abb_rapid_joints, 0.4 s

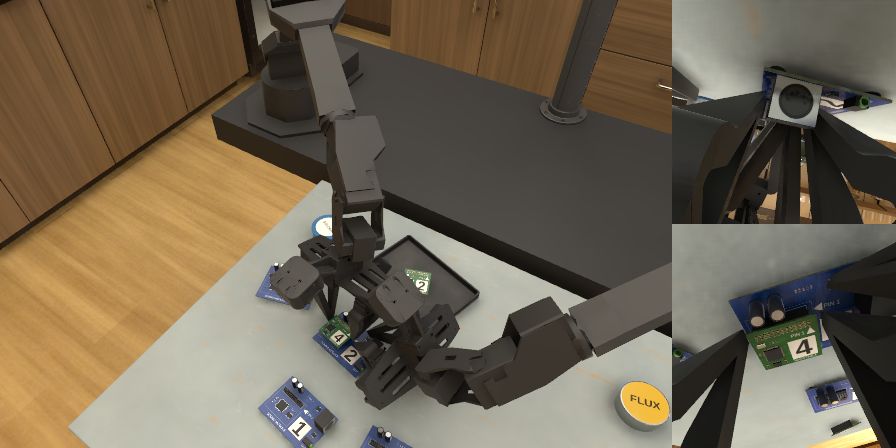R joints 49 37 78 -13 54 67, 444 -86 23, 27 3 -96, 19 98 8, 47. L joints 41 53 63 64 52 -97, 444 -46 20, -15 -80 -59, 98 -19 0, 24. Camera 745 149 640, -54 -42 -73, -58 82 -4
T_ROB_R: MoveAbsJ [49.0,37.0,77.5,-13.1,54.5,67.2], vmax, fine, tool0;
T_ROB_R: g_MoveTo 46.7;
T_ROB_L: MoveAbsJ [40.5,53.1,63.2,63.6,51.6,-97.2], vmax, fine, tool0;
T_ROB_L: g_MoveTo 24.0;

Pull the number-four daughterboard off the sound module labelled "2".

T_ROB_L: MoveAbsJ [40.5,53.1,63.3,63.1,51.5,-97.7], vmax, fine, tool0;
T_ROB_L: g_MoveTo 8.5;
